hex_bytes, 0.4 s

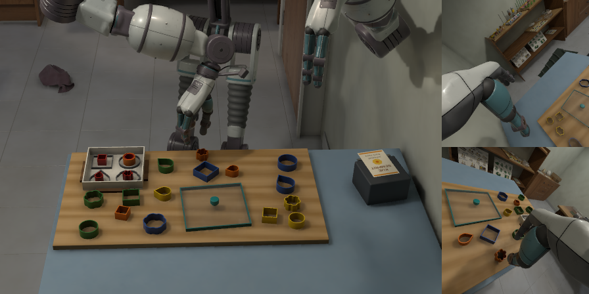R -62 1195 1732, 0 100 -1, -69 0 -72, 26, tips 21 26 153, 22 90 155, 9 54 93. L 220 797 1439, 0 100 0, 27 0 96, 119, tips 21 13 152, 30 -130 154, 6 -130 154. Base. Camera 2077, 1 58 81, 100 -1 0

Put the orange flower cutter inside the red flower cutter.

8707719918117F3823C87800800800800800800800800800800800800800800800000800800800800800800800800800800800800
